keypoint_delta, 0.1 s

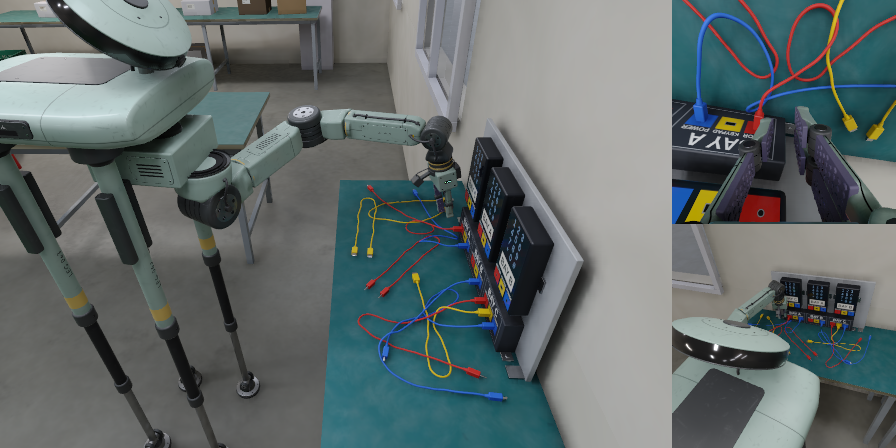R 307 687 1000, 25 97 3, -15 0 99, 23. Base. Camera 777, -1 59 81, 100 2 0

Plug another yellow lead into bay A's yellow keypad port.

R515505550504501518473501517 B500500500
